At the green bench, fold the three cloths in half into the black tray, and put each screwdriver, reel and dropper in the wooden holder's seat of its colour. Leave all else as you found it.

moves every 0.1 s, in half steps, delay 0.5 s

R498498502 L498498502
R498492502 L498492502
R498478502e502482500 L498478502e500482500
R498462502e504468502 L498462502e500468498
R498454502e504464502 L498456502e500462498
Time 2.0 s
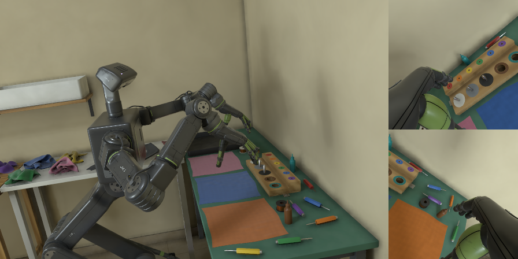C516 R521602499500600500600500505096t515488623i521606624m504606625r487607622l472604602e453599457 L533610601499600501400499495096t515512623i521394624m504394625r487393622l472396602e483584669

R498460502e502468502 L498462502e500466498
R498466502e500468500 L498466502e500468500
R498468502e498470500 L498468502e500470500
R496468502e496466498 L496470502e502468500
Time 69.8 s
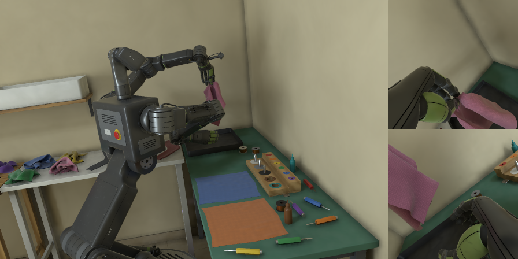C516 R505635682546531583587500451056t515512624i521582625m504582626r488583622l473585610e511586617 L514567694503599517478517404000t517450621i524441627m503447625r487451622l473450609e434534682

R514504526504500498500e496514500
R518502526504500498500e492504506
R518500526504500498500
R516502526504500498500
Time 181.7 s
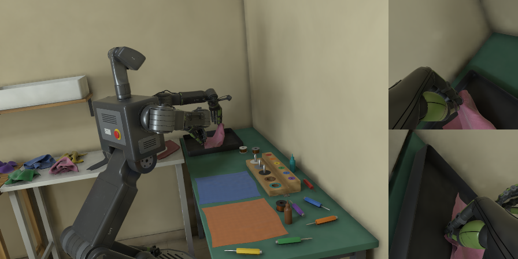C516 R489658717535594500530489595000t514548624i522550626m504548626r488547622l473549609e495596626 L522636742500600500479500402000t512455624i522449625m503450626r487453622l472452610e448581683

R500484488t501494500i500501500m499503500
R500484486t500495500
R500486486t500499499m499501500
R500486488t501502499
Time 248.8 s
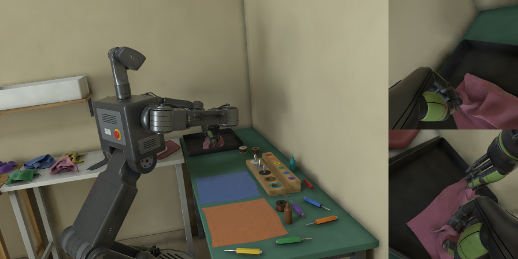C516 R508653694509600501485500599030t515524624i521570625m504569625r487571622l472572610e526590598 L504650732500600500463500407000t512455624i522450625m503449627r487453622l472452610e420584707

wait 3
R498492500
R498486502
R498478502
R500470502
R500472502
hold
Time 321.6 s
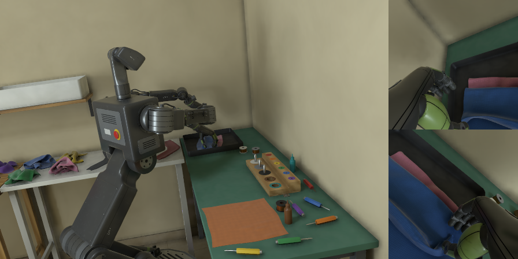C516 R501657695498600500600502510028t515526624i521568625m504569626r488569622l472571609e502592622 L497631738503600494413500450062t515492624i521415625m504415625r487414622l473412609e400579715

R500500498
hold
R500500496
R500500496
hold
R500500498
hold
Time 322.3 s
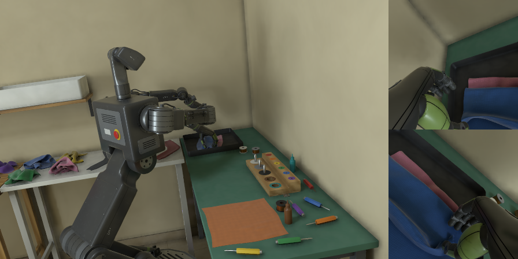C516 R501658695498600500600502509028t515526624i521568625m504569626r488569622l472571609e502592622 L497631738503600494413500450062t515492624i521415625m504415625r487414622l473412609e400579715

hold
Rt501500500
Rt501494500i500506500m500505500r500505500l500506500
R498500496t501480499i500518500m500517500r500513500l500517500
R494500496500500498500t501477499r500514500l501514500
R492498496t500479499r500512500
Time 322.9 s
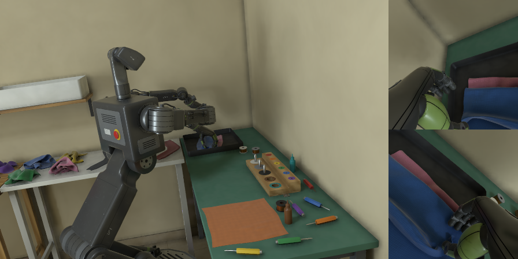C516 R501658695498600500600502509028t515525624i521568625m504569626r488569622l472571609e502592622 L497631738503600494413500450062t515492624i521415625m504415625r487414622l473412609e400579715

R492498498t500487499i500505500m500505500r500506500l500503500
R494500498502500498500t500499500i500501500
R494500496t500508501i500496500m500498499r500494500l500494500
R494498496t500521501i500490500m500494499
R494500496t501532498i500485499m500491499
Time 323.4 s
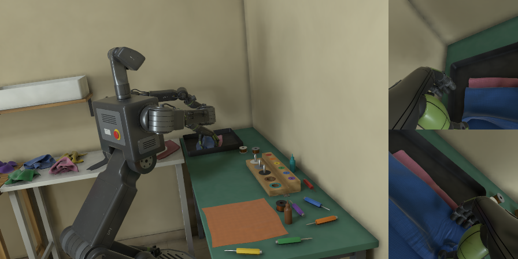C516 R500658695499600500600501509062t516506624i521584625m504583626r488582622l473586609e502592622 L497631738503600494413500450062t515492624i521415625m504415625r487414622l473412609e400579715

R494500496t501528496i500486498m500491499r500495500l500497499
R494500496500500498500t499489500i500509500m500505501r500506500l500504500
R494498498t499476502i500515501m500509501l500508500
R492498498t499478502
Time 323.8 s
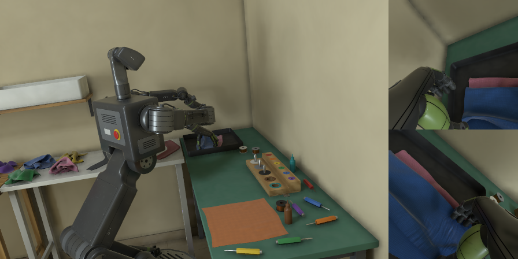C516 R499659695500600500600500509066t516504624i521583625m504585625r488583622l473583610e501592623 L497631738503600494413500450062t515492624i521415625m504415625r487414622l473412609e400579715

R492502496t500487500
Rt500493499
R498500496
hold
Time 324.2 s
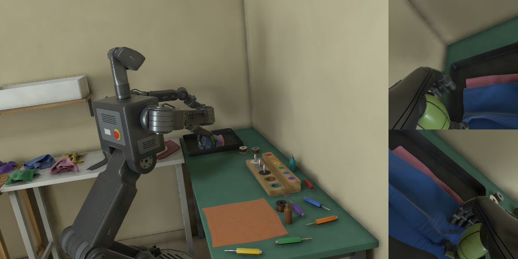C516 R498659695500600500600500509043t515522624i521578625m504581625r488582622l473583610e501592623 L497631738503600494413500450062t515492624i521415625m504415625r487414622l473412609e400579715

hold
Rt501500500
Rt501501501 Lt500493500i500506500m500506500r500506500l500505500
R500494496t501502501 Lt500487500i500512500m500512500r500512500l500511500
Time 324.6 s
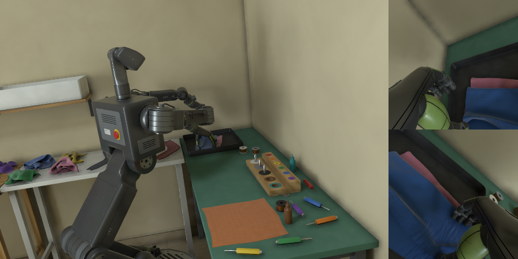C516 R497658694500600500600500509067t515504624i521586625m504586625r488586622l473588609e500592623 L497631738503600494413500450062t515492624i521415625m504415625r487414622l473412609e400579715

R500490496t500502501e500506498 Lt500488500i500512500m500512500r500512500l500510500
R500480494t500503500 Lt500489500i500511500r500511500l500510500
R502472490 Lt500498500i500505500m500506500r500505500l500503500
R506464482500496500500 L498500496500502500500t500498500i500503500r500503500l500503500
R510462472500490500500 L498502496t500501500m500501500l500503500
R518460462500484500500 L498504494502504502500t501492499i500505499m500502499
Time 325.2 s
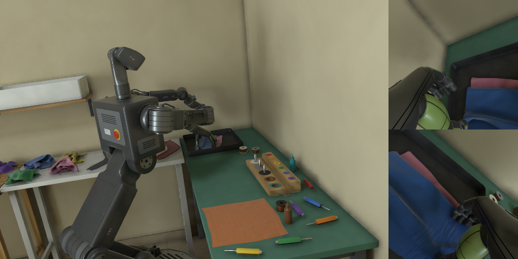C516 R497658694500600500600500510066t515504624i521586625m504586625r488586622l473588609e501592623 L497631738503600494413500450050t515486624i521421625m504421626r487421622l473418610e400579715

R524460452500480502500 L496506492t500497500i500501500m500501500
R529462442500476502500 L496510492502506504500t500493499i500504499m500503499
R533466438500474502500 L496514492502506504500t499502500i500498500m500499500
R537472438500474502500e559486425 L498522492502506502500m500499500
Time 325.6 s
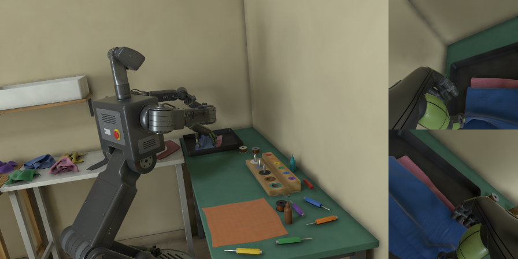C516 R497653692500600500599500511064t516507624i521586625m504586625r488586622l473588609e504591621 L497631738503600494413500451032t515478624i521431625m504431626r487430622l473426610e399579715

R541476436500474502500 L500530494504506502500t500503501
R545482436500476502500 L504534494502504504500
R547486438500476502500 L506534494502504504500
R549488435500476502500 L506536496502504502500
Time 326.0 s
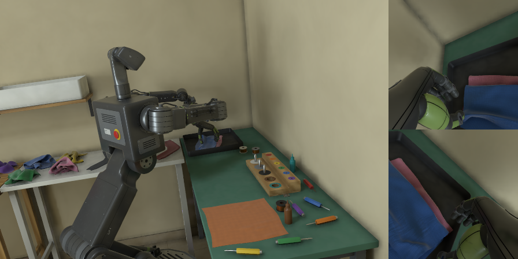C516 R503643681500600502596500528064t516507624i521586625m504586625r488586622l473588609e521583607 L496633737501600495411499454023t515472624i521435625m504433625r487431622l473429610e399580715

R547490436500476502500 L506534496502504500500
R547492436500476502500 L506528496
R545494436500476502500 L506522498502502502500
R545496434502474502500e507508392 L506518500
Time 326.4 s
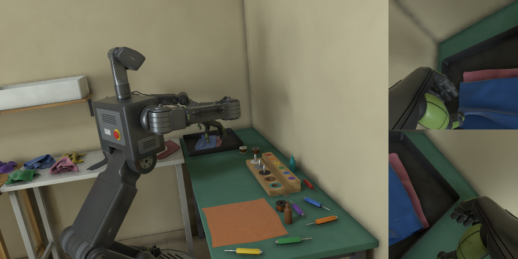C516 R512639669499600502590500544064t516507624i521586625m504586625r488586622l473588609e530581592 L496639736499600497410498457028t515475624i521432625m504432625r487431622l473429610e401582715

R545498434502474502500 L506514500
R545498434500476502500 L506512500
R543498438500476502500 L508510502
R541500440500478500500 L508512502
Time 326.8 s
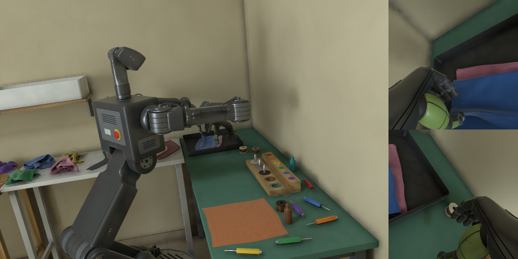C516 R522637655498600503580500560064t516507624i521586625m504586625r488586622l473588609e537578570 L498647735498600498409497459028t515475625i521432625m504432625r487431622l473429610e403586714

R539500440502482500500 L508512502
R537500442502484502500 L506512502
R535500444500486502500 L506512502
R531498450500488500500 L506512502
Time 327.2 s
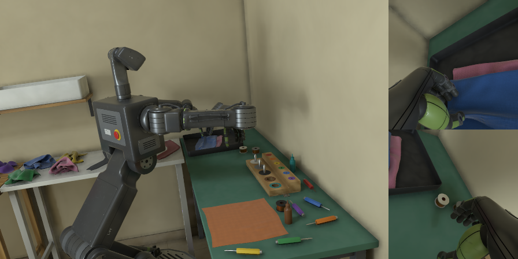C516 R533636641496600504567500575064t516507624i521586625m504586625r488586622l473588609e537579547 L500651736497600499408496460028t515475625i521432625m504432625r487431622l473429610e406588712

R526498458500490500500 L506510502
R518498470500492500500 L502506502
R510498482 L500504500
hold
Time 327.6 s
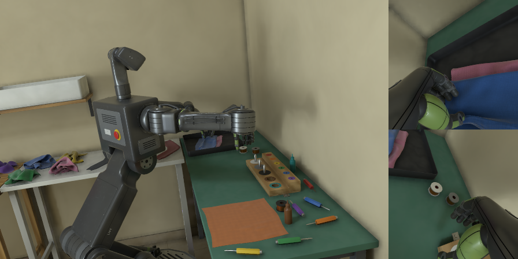C516 R542637628495600504555499584064t516507624i521586625m504586625r488586622l473588609e533578530 L502654736497600499408496460028t515475625i521432625m504432625r487431622l473429610e409590711

R498498498
Lm500499501
hold
hold
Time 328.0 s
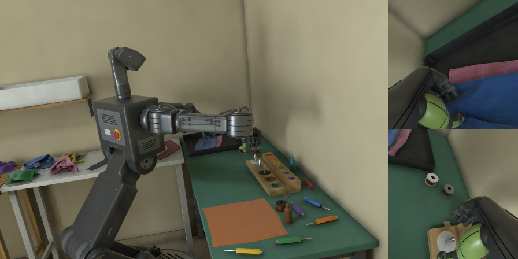C516 R548637619495600504548499588064t516507624i521586625m504586625r488586622l473588609e529577521 L503657737497600499408496460028t515475625i521432625m504432625r487431622l473429610e411591710

hold
R496498504
Lm500498501
R496498502
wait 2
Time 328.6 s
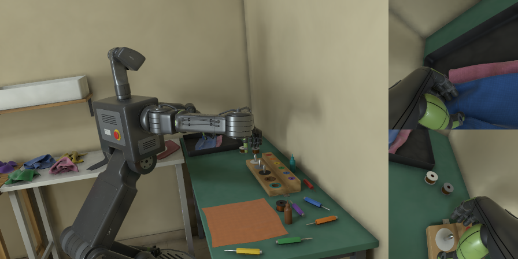C516 R549637617495600504548499588064t516507624i521586625m504586625r488586622l473588609e528577520 L504657737497600499408497460028t515475625i521432625m504432625r487431622l473429610e411591710

hold
Lt500499499m500498501
hold
hold
Lm500497501
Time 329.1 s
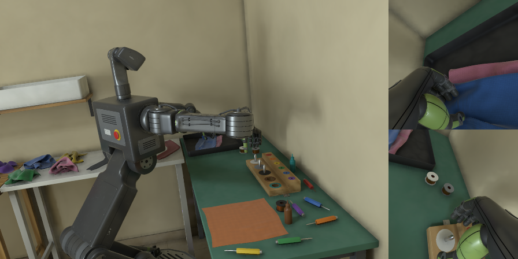C516 R548637618495600504548499588064t516507624i521586625m504586625r488586622l473588609e529577521 L504657737497600499408497460027t515474624i521432625m504432625r487431622l473429610e411591710

L496502500t500501500i500499500m500499500r500503500l500502500
Lt500496500i500501500m500501500r500506500l500505500
Lt501491498i500504499m500503499
Lt501486497i500507499m500504499
L498502500t501491498i500505499l500502499
Lt500498500i500501500m500502500r500502500l500502500
Lt500503502r500503500l500503500
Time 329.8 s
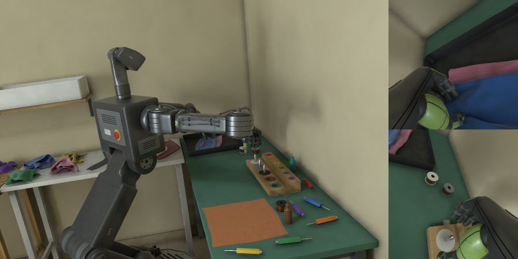C516 R548637618495600504548499588064t516507624i521586625m504586625r488586622l473588609e529577521 L504657737497600499408497460028t515474624i521432625m504432625r487433622l473430610e411591710

L496500500t499504502i500499501m500501501
Lt499504501r500502500l500502500
L496502500r500502500l500502500
Lm500501500l500502500
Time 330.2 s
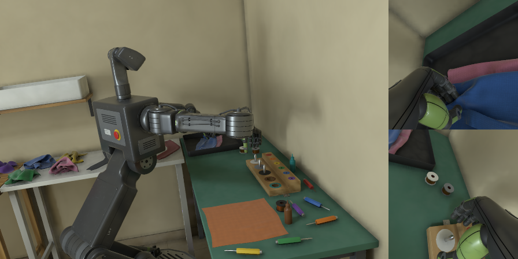C516 R548637618495600504548499588064t516507624i521586625m504586625r488586622l473588609e529577521 L504657737497600499408497460011t516463622i521438624m504436624r487437622l473435609e411591710

Lt500502501
hold
hold
Lr500501500
Lt500503501i500498501m500499501r500499500l500499500
